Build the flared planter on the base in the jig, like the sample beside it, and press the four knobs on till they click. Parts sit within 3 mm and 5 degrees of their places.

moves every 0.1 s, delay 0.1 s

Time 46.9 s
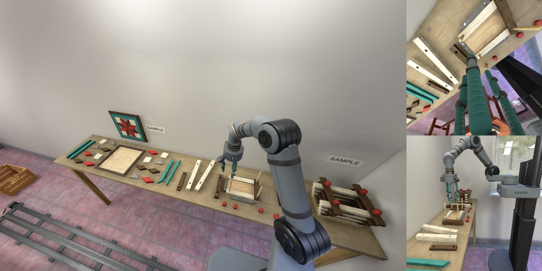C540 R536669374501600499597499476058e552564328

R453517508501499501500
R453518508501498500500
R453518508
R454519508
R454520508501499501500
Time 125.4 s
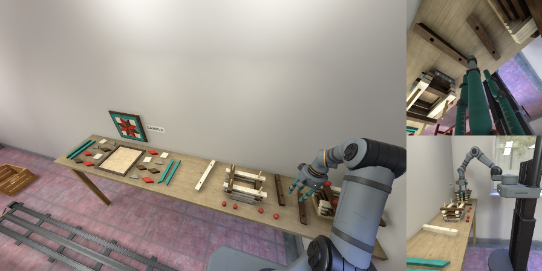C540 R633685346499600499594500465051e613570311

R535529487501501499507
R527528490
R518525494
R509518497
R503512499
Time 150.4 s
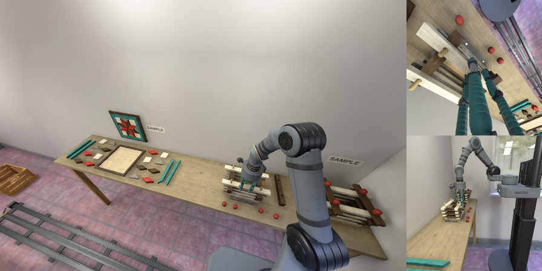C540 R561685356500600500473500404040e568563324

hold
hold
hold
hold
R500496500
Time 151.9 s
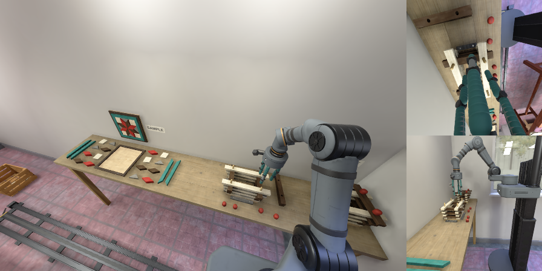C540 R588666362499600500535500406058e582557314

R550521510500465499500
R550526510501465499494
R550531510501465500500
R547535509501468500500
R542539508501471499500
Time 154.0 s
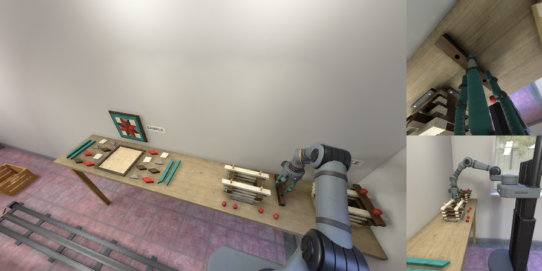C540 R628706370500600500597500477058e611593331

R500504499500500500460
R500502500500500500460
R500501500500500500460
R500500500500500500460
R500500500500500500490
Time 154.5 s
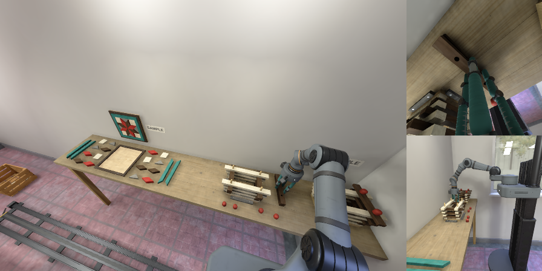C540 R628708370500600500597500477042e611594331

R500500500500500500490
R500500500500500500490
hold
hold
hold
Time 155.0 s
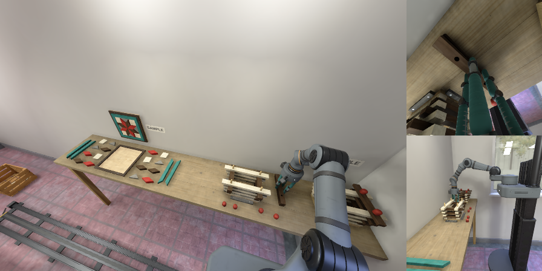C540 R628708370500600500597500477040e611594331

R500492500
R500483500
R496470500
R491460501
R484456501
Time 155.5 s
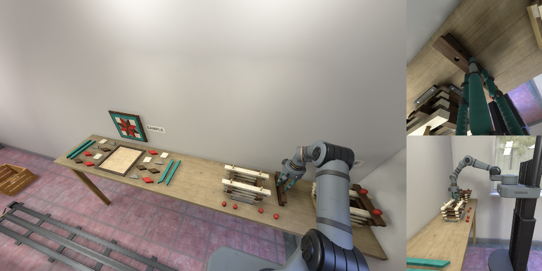C540 R627699370500600500597500477040e610589329

R476458502
R469462503500501500500
R464465503
R461470503
R458474503499501501500
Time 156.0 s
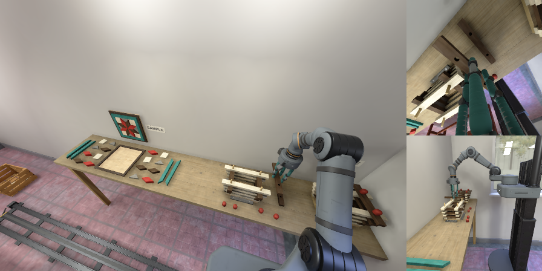C540 R612677371501600501597499476040e599572324

R456478503
R455481503
R453484503
R452486504499501500500
R452490504e475496500
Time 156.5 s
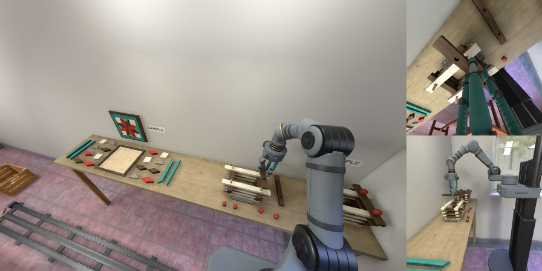C540 R587666373500600500597500475040e585564322

R451493504
R452497503
R454501503501501501500
R461504503
R470506502
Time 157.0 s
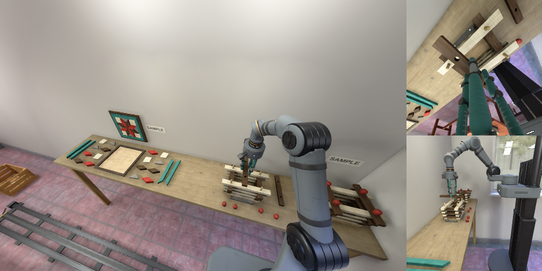C540 R561664374501600500596500473040e570562323

R480506501
R489505500
R495504500
R499503500
R500502500
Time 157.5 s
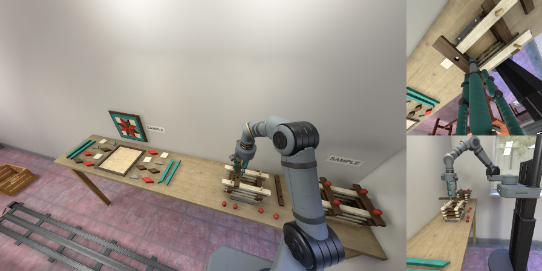C540 R553667375500600500596500473040e565563325

hold
hold
hold
R493501502
R485502504
R483506505
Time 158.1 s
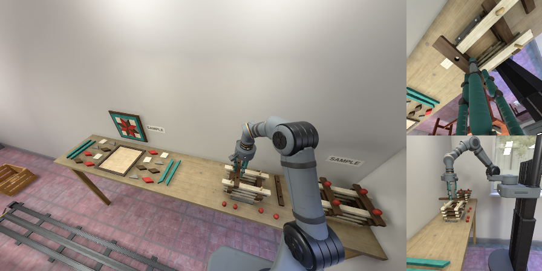C540 R552668375500600500596500473040e564564326

R486509504
R493509502
R498507501
R500506500
R500507500
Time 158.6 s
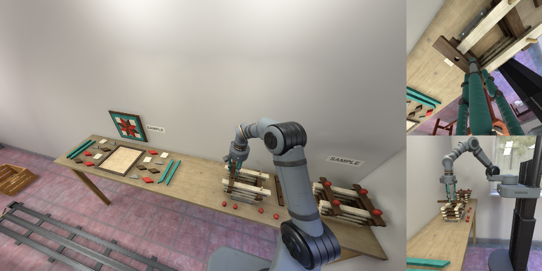C540 R547672376500600500596500473040e560566329

R500513500
R500517500
R500516500
R500511500
R501506499
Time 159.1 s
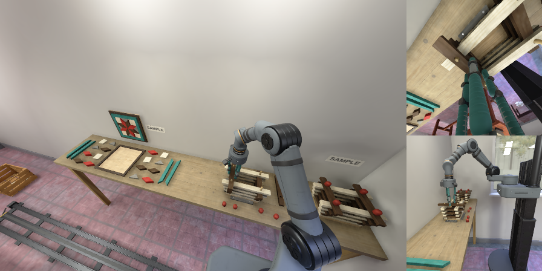C540 R546679376500600500596500473040e559570331

hold
hold
R500501500500500500511
hold
hold
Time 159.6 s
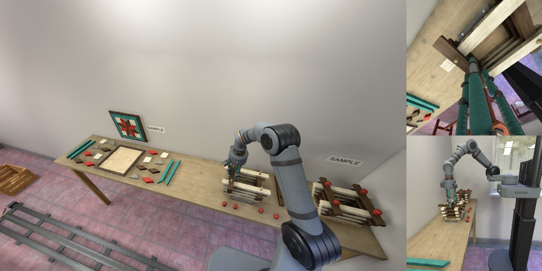C540 R547680376500600500596500473041e559570332

hold
R500498500
R500491500
R502483500500500500506
R508474499
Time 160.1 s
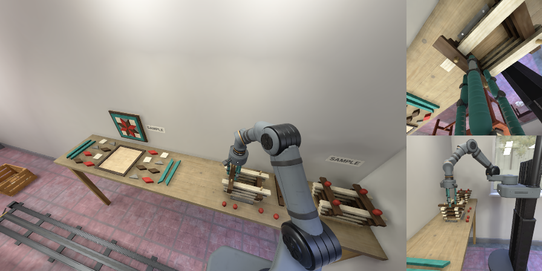C540 R546679376500600500596500473051e560569331

R517468499
R531471498
R544478496
R550487496499499500500
R552494496
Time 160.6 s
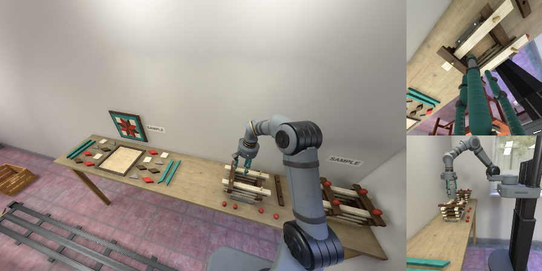C540 R559664375500600501596500473057e568562325

R552499496
R551503495500499499500
R551507495
R551510496
R551513496e530513499
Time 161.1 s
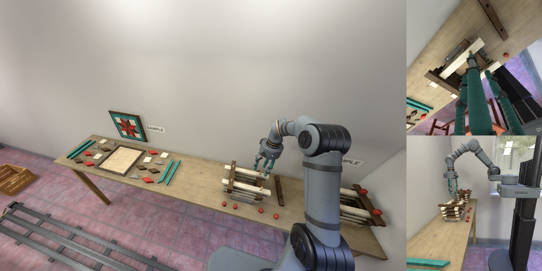C540 R588664373500600500597500475057e583563322

R550517496500499500500
R548521495
R545524496501499499494
R541530497
R536535497
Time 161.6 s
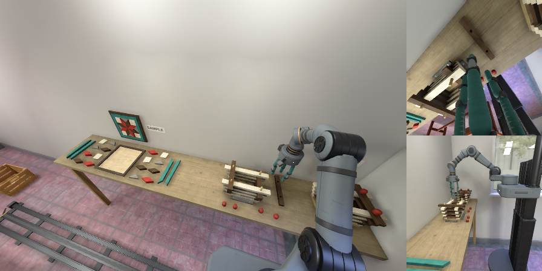C540 R614674371500600500597500476057e599571323

R529541498500500500500
R520544499500500500506
R510541500
R503534500
R499523500
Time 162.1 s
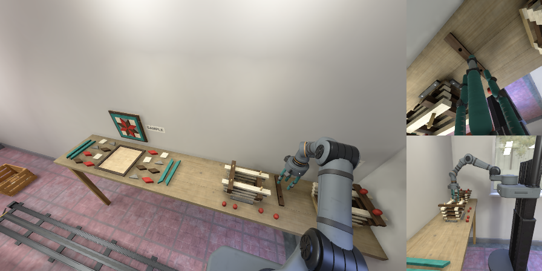C540 R628696370499600499597501477056e610586328

R499514500
R499506500
hold
hold
R500500500
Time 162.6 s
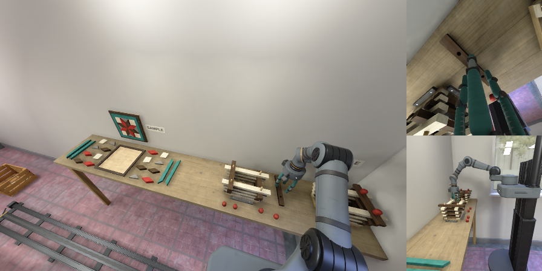C540 R628703370500600500597500476058e611591330

R500501500
R500506500500501500500
R500511500500502500500
R500516501500502500500
R500518501
R500515499
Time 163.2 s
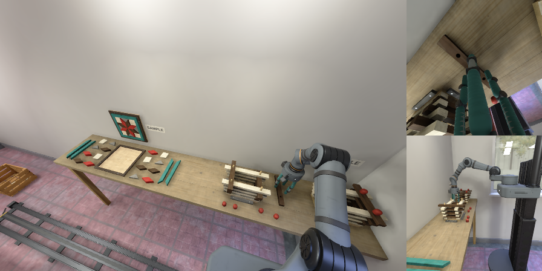C540 R628707370500600500597500474058e611594331

R501509500501500500460
R501505500501500500460
R500503500500500500460
R500501500500500499460
R500500500500500499460
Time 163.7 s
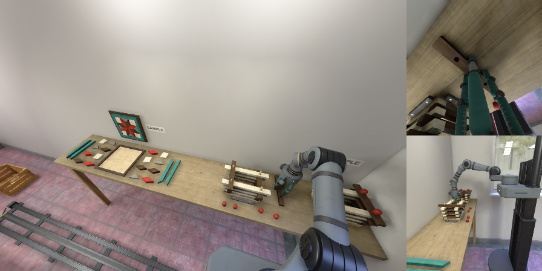C540 R628712370500600500597500474043e612597333

R500500500500500500490
R500501500500500500490
R500501500500500500490
hold
hold
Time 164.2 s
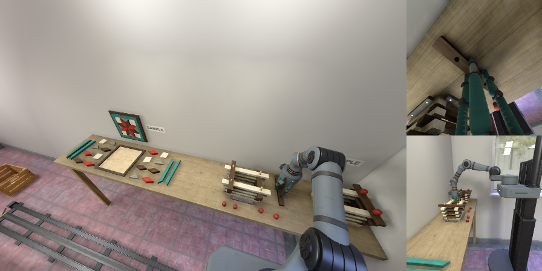C540 R628712370500600500597500474040e612597333

hold
R500492500
R498481500
R492466499
R486456497
R479452495
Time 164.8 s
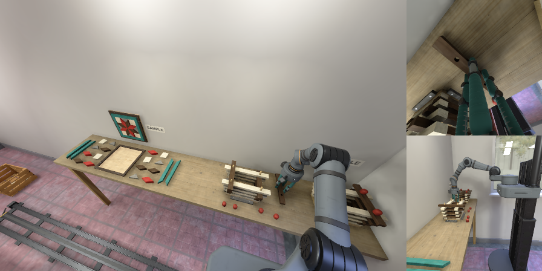C540 R627704370500600501597500474040e610590330

R474453495499501501500
R470455495
R468457494e479470482
R465460493
R463464492
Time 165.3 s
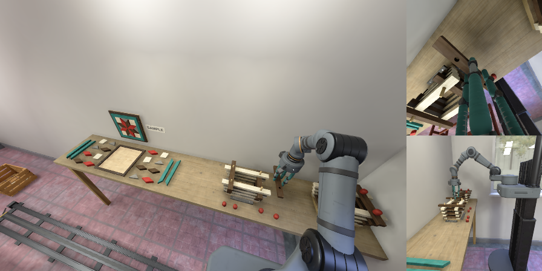C540 R613679367500600501596500473040e599571321

R464473493
R468483495
R477493496
R486499497
R494501499
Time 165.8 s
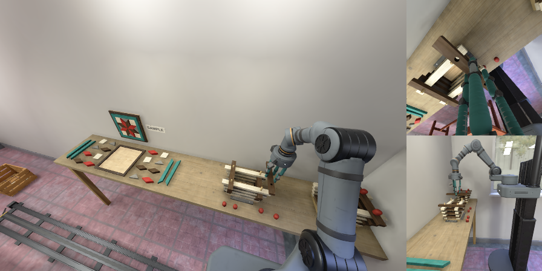C540 R596667363500600500596500473040e589561315

R498502500
R500502500500501500500
R500501500
hold
hold
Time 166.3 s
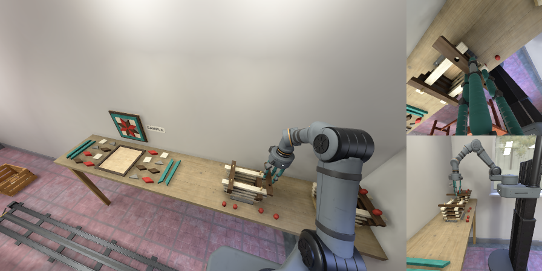C540 R594668363500600500596500472040e588561315

R492501503
R485503506500499500500
R483507506
R486510505
R493510502
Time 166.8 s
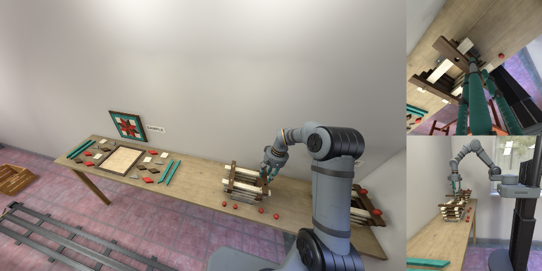C540 R589670365500600500596500473040e586562317

R498507501
R500506499
R500507499
R500512500
R500517501
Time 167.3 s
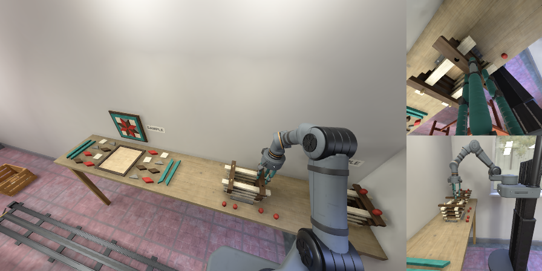C540 R587675365500600500596500473040e585564320

R500516500
R500512500
hold
R500502500
hold
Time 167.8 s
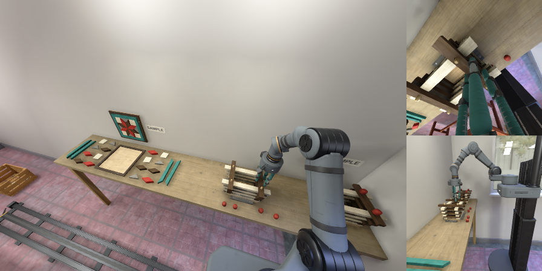C540 R587680366500600500596500473040e585567323

hold
R500502500500500500511
hold
hold
hold
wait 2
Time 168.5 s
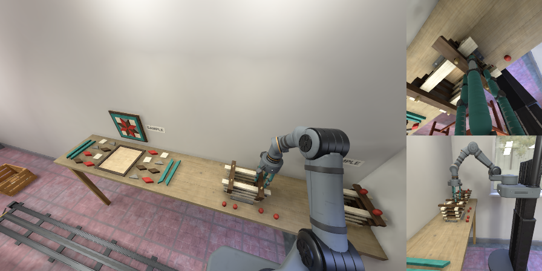C540 R587681365500600500596500473051e585567323

R501496500
R501489500
R500479499500500500493
R499470498
R499468490500499500500
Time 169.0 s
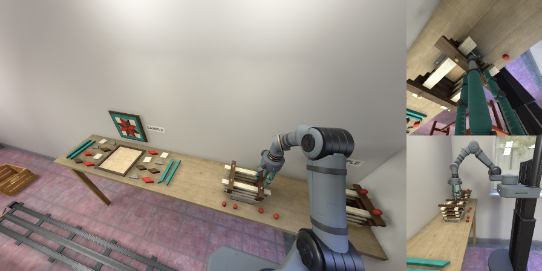C540 R588676365500600500596500473051e585564321

R499471477499497500500
R498478463499496500500
R498487456500495500500
R498497453500495500500
R498506453499495500500
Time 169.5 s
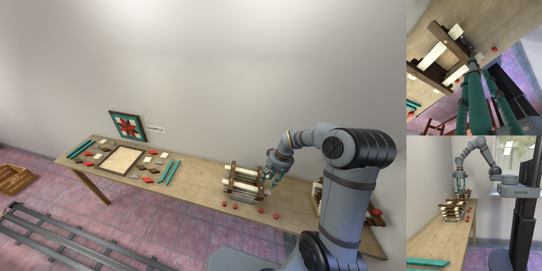C540 R587663351500600501598500479044e584553304

R498515461498496500500
R498524473499497500500
R499533486499498500508e504511511
R500541494e504520525
R500546498e502524534
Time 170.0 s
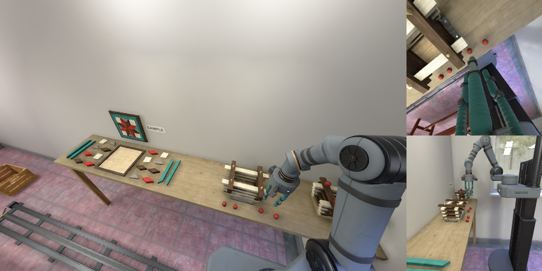C540 R586673333501600500599499486045e586553297

R500547501e501527537
R500542501500500501491
R500535500
R500525499501500500500
R500516499
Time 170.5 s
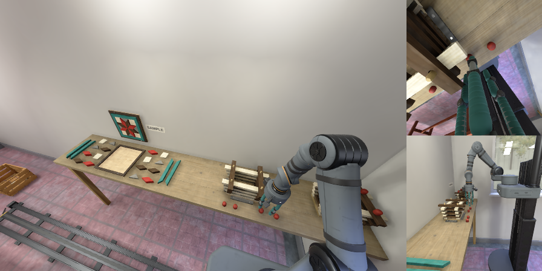C540 R586696333500600499599500486044e586566315

R500509500
hold
hold
hold
hold
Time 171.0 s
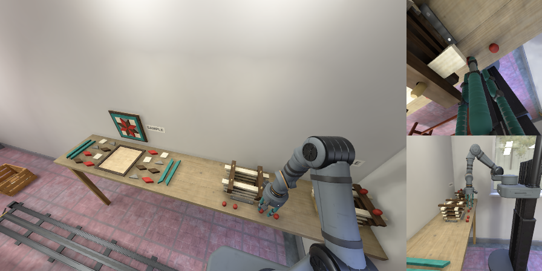C540 R586701333500600500599500486043e586570318

R498506504
R497512508
R497519508
R498522505
R499518502
